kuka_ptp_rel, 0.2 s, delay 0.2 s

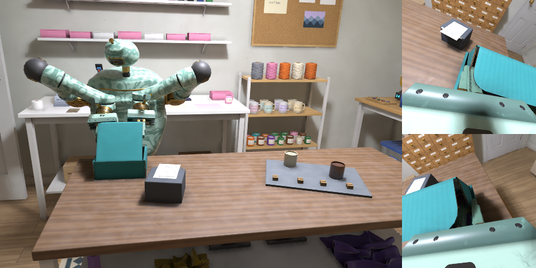R joints 138 21 -118 136 -164 104 96, 509 -90 121, 85 -4 -52, -9 -99 -7, 13. L joints 136 21 -112 134 -165 106 92, 507 66 134, 86 0 -51, 4 -100 8, 2. Torso joints 197. Base. Camera 1703 81 528, -93 18 -31, 18 98 2

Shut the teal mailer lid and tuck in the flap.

R: PTP_REL {A1 2.63, A2 1.66, A3 1.74, A4 3.08, A5 4.01, A6 -1.00, A7 -0.47}
R: GRIP(12.6)
L: PTP_REL {A1 -0.11, A2 -0.08, A3 -0.04, A4 -0.13, A5 -0.04, A6 -0.04, A7 0.00}
L: GRIP(0.0)
